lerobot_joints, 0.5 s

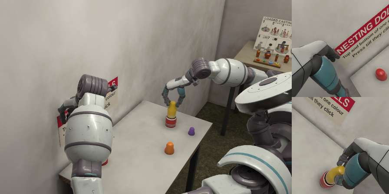R joints 114 66 -65 123 -109 73 -143, 689 -238 144, 1 1 -100, 94 34 1, 28, tips 21 33 153, 30 81 155, 5 81 154. L joints 117 63 -50 110 71 -94 39, 735 353 284, 0 0 -100, -100 0 0, 119, tips 22 14 152, 30 -130 154, 6 -130 154. Torso joints 282. Camera -74 974 1018, 53 -68 -51, -77 -64 5
{"right_j1.pos": 113.9, "right_j2.pos": 66.2, "right_j3.pos": -65.3, "right_j4.pos": 123.3, "right_j5.pos": -108.7, "right_j6.pos": 73.2, "right_j7.pos": -143.0, "right_grip.pos": 24, "right_thumb_x.pos": 21.1, "right_thumb_y.pos": 32.6, "right_thumb_z.pos": 153.0, "right_index_x.pos": 30.3, "right_index_y.pos": 80.7, "right_index_z.pos": 154.5, "right_middle_x.pos": 5.3, "right_middle_y.pos": 81.2, "right_middle_z.pos": 154.1, "left_j1.pos": 117.0, "left_j2.pos": 63.4, "left_j3.pos": -50.3, "left_j4.pos": 110.0, "left_j5.pos": 71.3, "left_j6.pos": -93.6, "left_j7.pos": 39.2, "left_grip.pos": 100, "left_thumb_x.pos": 21.5, "left_thumb_y.pos": 13.6, "left_thumb_z.pos": 151.9, "left_index_x.pos": 29.9, "left_index_y.pos": -129.6, "left_index_z.pos": 153.6, "left_middle_x.pos": 5.8, "left_middle_y.pos": -130.1, "left_middle_z.pos": 154.5, "t1.pos": 282.1}

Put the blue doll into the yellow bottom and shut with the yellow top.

{"right_j1.pos": 110.3, "right_j2.pos": 66.8, "right_j3.pos": -66.5, "right_j4.pos": 124.0, "right_j5.pos": -112.3, "right_j6.pos": 70.2, "right_j7.pos": -142.3, "right_grip.pos": 11, "right_thumb_x.pos": 22.1, "right_thumb_y.pos": 42.0, "right_thumb_z.pos": 150.9, "right_index_x.pos": 29.9, "right_index_y.pos": 73.6, "right_index_z.pos": 152.6, "right_middle_x.pos": 5.8, "right_middle_y.pos": 77.5, "right_middle_z.pos": 153.0, "left_j1.pos": 117.0, "left_j2.pos": 63.4, "left_j3.pos": -50.3, "left_j4.pos": 110.0, "left_j5.pos": 71.3, "left_j6.pos": -93.6, "left_j7.pos": 39.2, "left_grip.pos": 100, "left_thumb_x.pos": 21.5, "left_thumb_y.pos": 13.6, "left_thumb_z.pos": 151.9, "left_index_x.pos": 29.9, "left_index_y.pos": -129.6, "left_index_z.pos": 153.6, "left_middle_x.pos": 5.8, "left_middle_y.pos": -130.1, "left_middle_z.pos": 154.5, "t1.pos": 282.2}
